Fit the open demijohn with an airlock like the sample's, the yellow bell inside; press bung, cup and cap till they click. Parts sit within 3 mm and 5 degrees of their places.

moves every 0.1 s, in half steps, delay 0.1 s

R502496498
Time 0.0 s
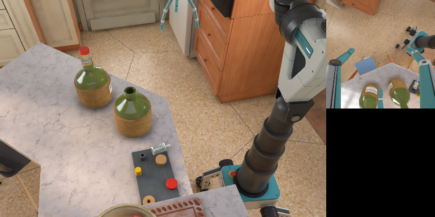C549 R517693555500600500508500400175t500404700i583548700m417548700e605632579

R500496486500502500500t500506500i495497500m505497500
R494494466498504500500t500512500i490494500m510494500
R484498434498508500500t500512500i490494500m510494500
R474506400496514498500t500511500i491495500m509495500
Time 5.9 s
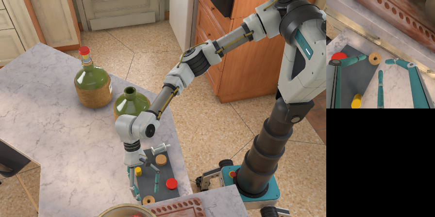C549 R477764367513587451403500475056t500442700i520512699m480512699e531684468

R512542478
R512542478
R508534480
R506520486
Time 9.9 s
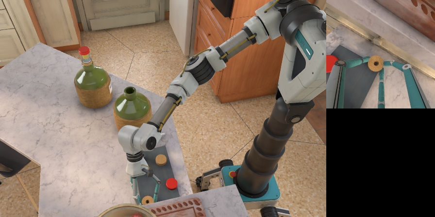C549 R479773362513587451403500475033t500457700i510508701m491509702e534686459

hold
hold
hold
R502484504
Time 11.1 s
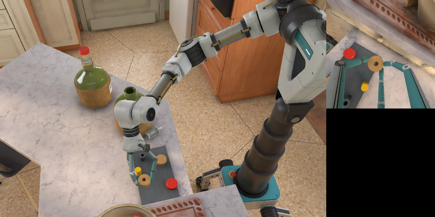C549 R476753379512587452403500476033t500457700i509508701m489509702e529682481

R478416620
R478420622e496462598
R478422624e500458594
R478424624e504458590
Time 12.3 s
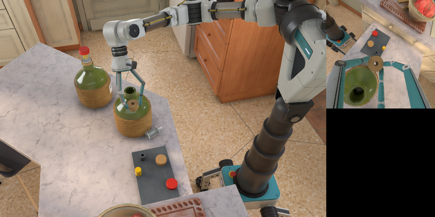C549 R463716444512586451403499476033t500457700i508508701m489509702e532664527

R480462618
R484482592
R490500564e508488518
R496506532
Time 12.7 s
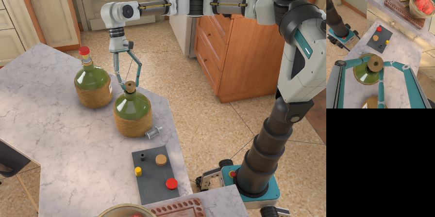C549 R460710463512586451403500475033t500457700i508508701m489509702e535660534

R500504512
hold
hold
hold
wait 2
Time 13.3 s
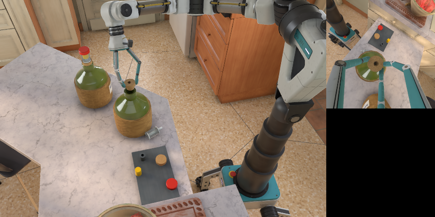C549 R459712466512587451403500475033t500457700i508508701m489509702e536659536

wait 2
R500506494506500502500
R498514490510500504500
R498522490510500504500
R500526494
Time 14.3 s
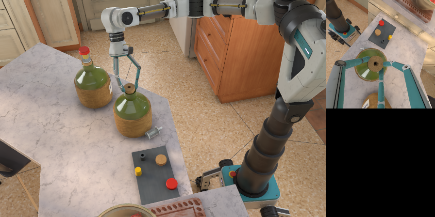C549 R458718465511589456403499475032t500457700i508508701m490509702e535661534

Rt500509498i500493497m504492495
Rt500513497i500490496m505488493
Rt500518496i500487495m505485493
Rt500524495i497484495m507481492
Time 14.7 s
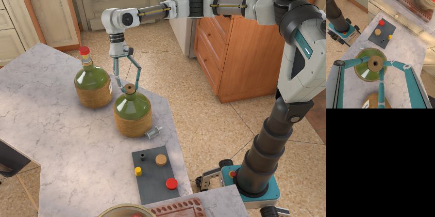C549 R458719465510589456403499475034t500455700i510507699m491509699e536661534

Rt500477501i511499498m491496497
Rt500464498i517504499m484501498
Rt500464497i518511500m479506500
Rt500477497i505509502m477514504
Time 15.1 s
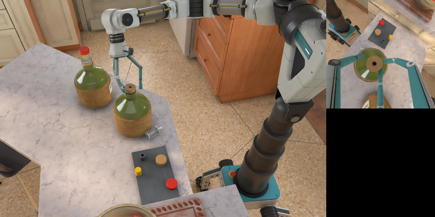C549 R459719465511589456403499475063t500428699i523507697m485507695e536661534

Rt500499501i494503502m483516506
Rt500507502i491498501m503504504
Rt500510502m513494501
Rm513490499
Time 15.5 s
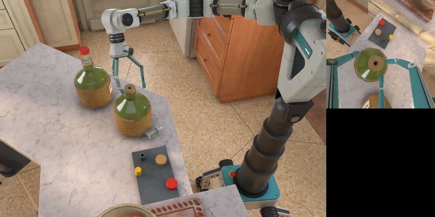C549 R459719466511589456403499475079t500422699i520512699m470520701e536661534

hold
Rm503497499
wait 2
R502482502t500505500i496497500m504497500
R500466506502500500500t500511500
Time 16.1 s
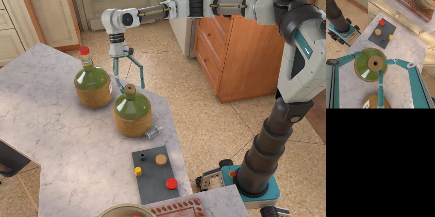C549 R459719465511589456403499475067t500426700i519512699m481512699e536661534

R500452508508500502500t500512500
R504448504518500504500t500512500
R512454494532500508500t500512500
R522464486546500512500t500512500
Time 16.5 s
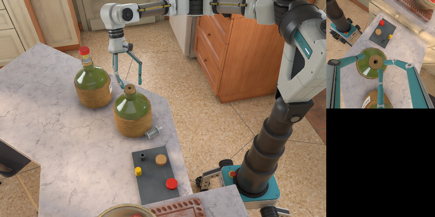C549 R458713467510591459403499475052t500439700i515509699m484509699e535658534

R528482480552500512500t500512500
R528498478552500512500t500512500
R522510480542500510500t500512500e480486470
R516514486532500508500t500512500
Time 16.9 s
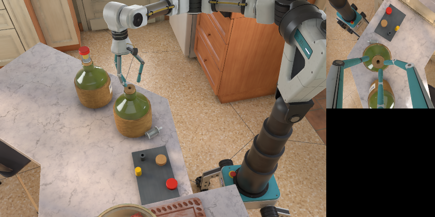C549 R461710467504599486403500475041t500455700i515509699m484509699e532654531

Rt500512500
R506504496508500502500t500512500
Rt500513500
Rt500503500i499499500m501499500
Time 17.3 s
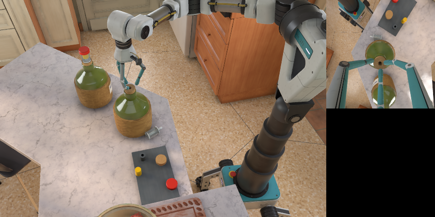C549 R463712466500600500403500476030t500471700i515509699m484509699e530653528

Rt500512496i483490494m517490494
Rt500503500i500500501m501500500
Rt500510498i491495497m509495497
Rt500499502i509505503m491505503
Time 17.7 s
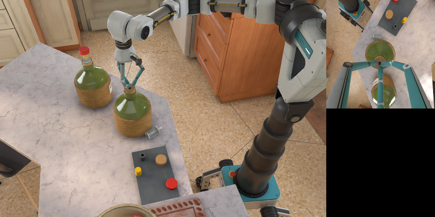C549 R463712466500600500403500475007t500484698i506503697m494503696e530653528

hold
Ri508505502
hold
hold
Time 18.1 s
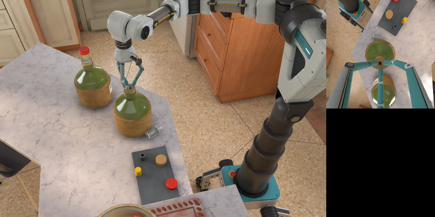C549 R463712466500600500403500475020t500483699i514508699m486508699e530653528

hold
R504506500
R504516502
R504524502502500502500
R504528500
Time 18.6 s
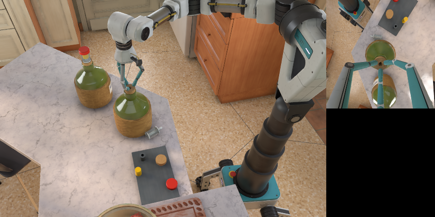C549 R463714466500600500403500475022t500483700i515509699m485508699e530653528

R504528498
R502528498
R502530498500500498500
Rt500501500i499499500m501500500
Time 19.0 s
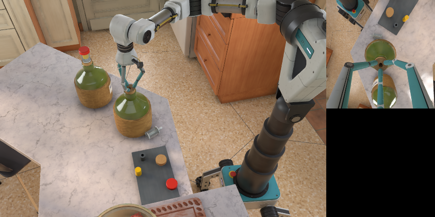C549 R463716466499600500403499475022t500483699i515509699m485508699e530655528

Rt500508498i490494497m511494497
Rt500517494i479487491m522488491
Rt500527489i468481484m532481484
Rt500521492i477486488m529482486
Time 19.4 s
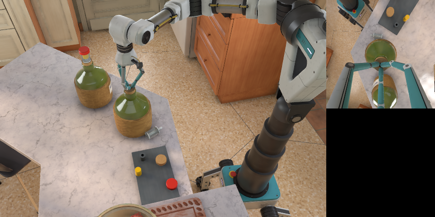C549 R463717467499600501403499476000t500493695i502502694m491506695e530655528

R510518492t500509498i490492496m518489494
Rt500503500i496496499m511493498
Rt500498501i501498501m507496500
Rt500497501i502498501m505497500
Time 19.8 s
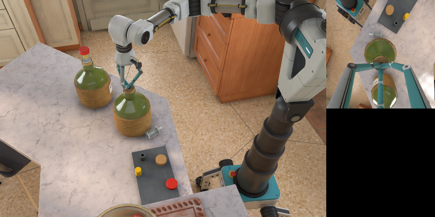C549 R462717468498600501403499476000t500495695i501504694m491505695e530655528

Rt500495502i504500502m503498502
Rt500494502i506501502m502498502
Rt500493503i506501502m502498502
Rt500492503i506501502m501499502
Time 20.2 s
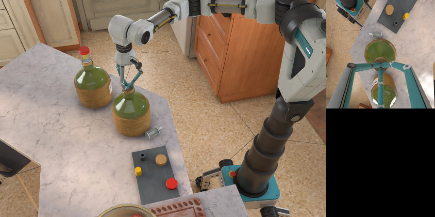C549 R462717467498600501403498476006t500493696i505505696m488508696e530655528

Ri506502502m502498502
Rt500494502i506502502m502497501
Rt500494502m503497501
hold
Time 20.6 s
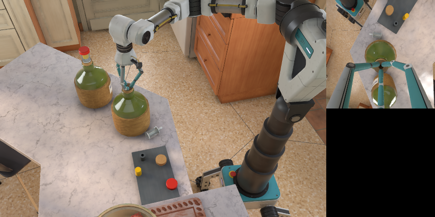C549 R462716467498600501403498476013t500490697i508506697m484511697e530655528

Rt500498501i500499500m508494500
Rt500502500i495496499m514490498
Rt500506499i491494497m518488496
hold
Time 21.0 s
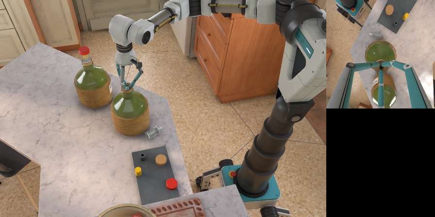C549 R462716467498600501403498476012t500490697i506504697m483512698e530655528

Rt500500499i500499500m513489498
Rt500497501i504501501m510491499
Rt500495502i506502502m508492500
Rt500495502i506503502m506493500
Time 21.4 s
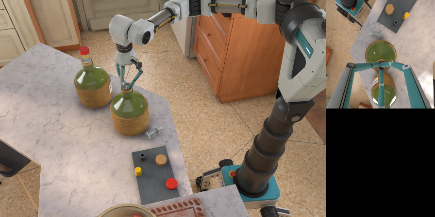C549 R461716468497600501403498476011t500491697i505503696m484513698e530655528

R514520490t500494501i505503501m505493500
R514514492t500485502i513507502m497498501
R514506492t500473503i524513503m486504502
R512498494t500472501i527515502m482506501
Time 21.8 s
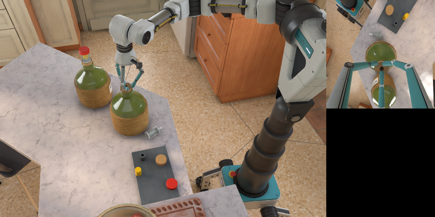C549 R462716467498600501403498476029t500480699i514508698m479517698e530655528

R510486496498498496500i519511500m482505501
R508470498500494498500m482504501
R518464488502484500500i502502500
R540482464506466504500m500500501
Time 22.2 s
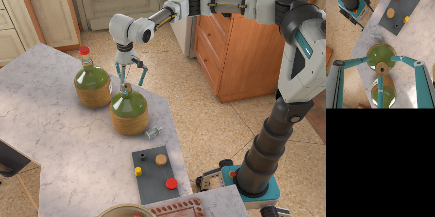C549 R463714466499600501404500473077t500456699i538522699m459523699e530654528

R558510446512450504500m504499500
R566538438514438504500
R564552440516434504500e496518484
R560560446518432504500e496518484
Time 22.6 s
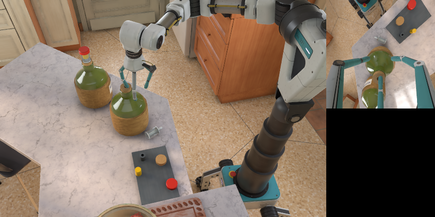C549 R472716459496600507415500447075t500456699i538522700m461522699e530655527

R554562452518430502500
R550564456520430500500
R546564458520430498500
R546566460520432498500
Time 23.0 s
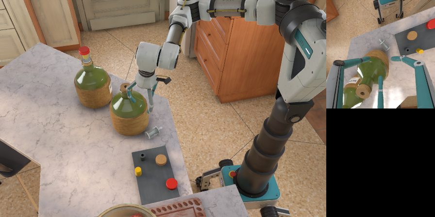C549 R480727451490598515444507418075t500456699i538522700m462522699e528658523

R544566464522432496500
R542568466522432496500
R538570468524432494500
R536576470524434492500
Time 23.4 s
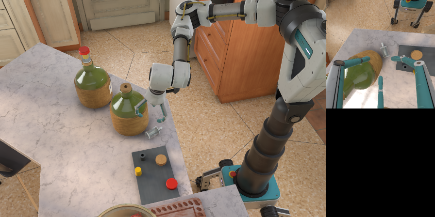C549 R487738446485596522481519404075t500456699i538522700m462522699e527662517

R534580472526434492500e490516454
R530586478528434490500
R526590482528436490500
R520596490526440488500
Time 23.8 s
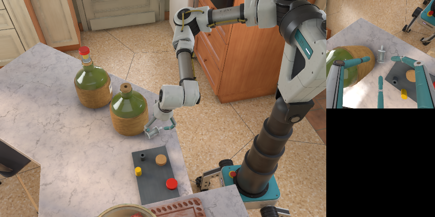C549 R492752442480593530520534408075t500456699i538522700m462522699e525665509

R512590498522448490500
R504576506518460492500
R500554510512472494500
R498530506
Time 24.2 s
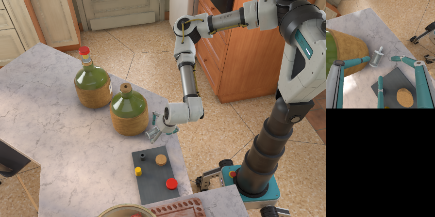C549 R493767442476590536547543423075t500456699i538522700m462522699e525670502

hold
R500502500502498500500
hold
hold
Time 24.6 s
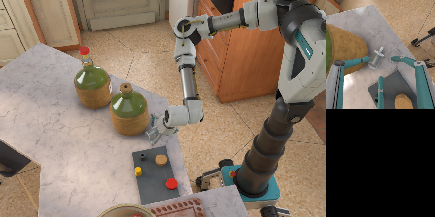C549 R493770443475590537551544426075t500456699i538522700m462522699e526671501

Rt500492500i493496500m506497500
Ri484490500m516491500
Ri484490500m516491500
Ri487492500m515491500
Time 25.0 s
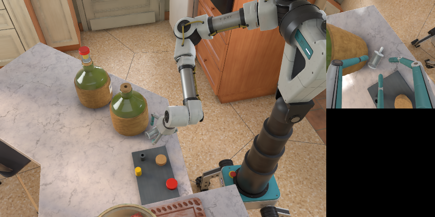C549 R493770443475590537551544427064t500449699i527516700m472516700e525671500

Ri493496500
hold
hold
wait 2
R500510504
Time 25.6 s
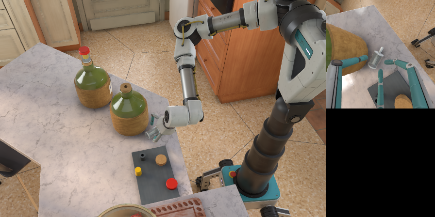C549 R493770443475590537551544426048t500449699i517510700m483510700e525671500

R496522508498500500500
R492536516
R490540518498498500500
R490540518
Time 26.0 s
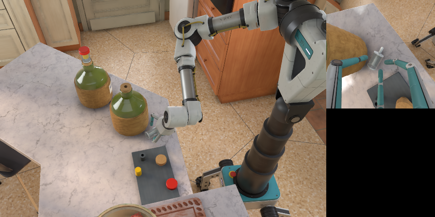C549 R492773444475590536551544426048t500449699i517510700m483510700e526673501

R492534514
R496522508
hold
hold
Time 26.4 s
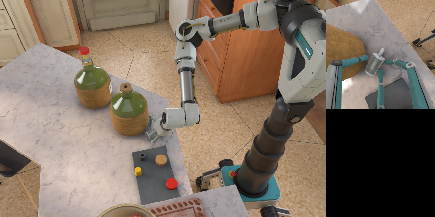C549 R490779447475590536552544426048t500449699i517510700m483510700e528675502

Ri500501500
Rm499501500
Ri500502500m499502500
Rt500519501i487494501m513494501
hold
Rt500516500i491496501m509496501
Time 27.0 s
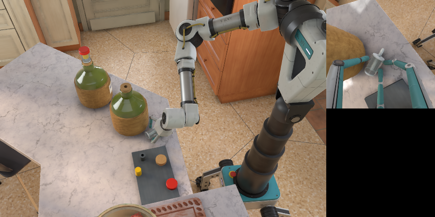C549 R490780447475590536552543426033t500458700i511507700m489507700e528675502

Rt500519498m503497500
Rt500525495i498497499m502497499
Rt500527494
Rt500527494i499495500m501495500
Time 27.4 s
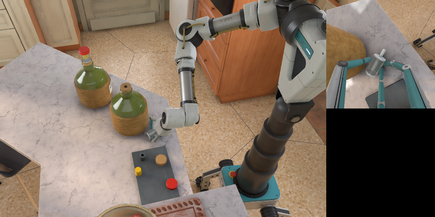C549 R490779448475590536551544426029t500463700i510509702m491509702e528675502

Rt500527494m500494500
Ri500493500m499493500
hold
hold
R506490494
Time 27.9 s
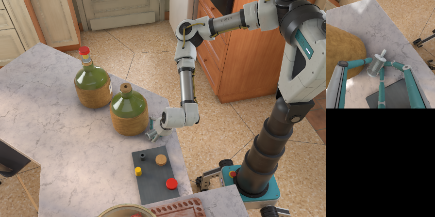C549 R489779448475590536551544426030t500465700i510510702m490511702e527675502

R508470490500500500500e492480504
R510444490500502506500
R508420492500504516500t500501500
R510396494496508528500
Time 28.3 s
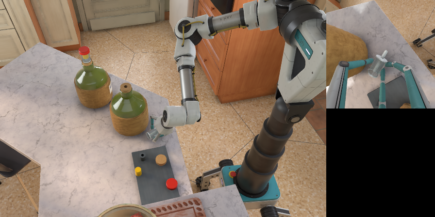C549 R490773447473590536551544426032t500469699i510515703m489515703e527673503

R510378496494512542500
R508364496490516552500t500509499
R508362498488516560500t500516498
R504362500484516564500t500522496e498474524
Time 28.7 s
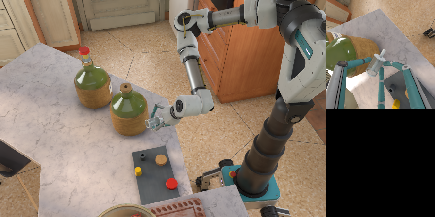C549 R490753446455582534533551421031t500462700i510509703m489509703e526668508

R502368504482514566500
R498374506478512566500
R494378508476510564500t500504499
R488382512472508564500t500506499e500472526
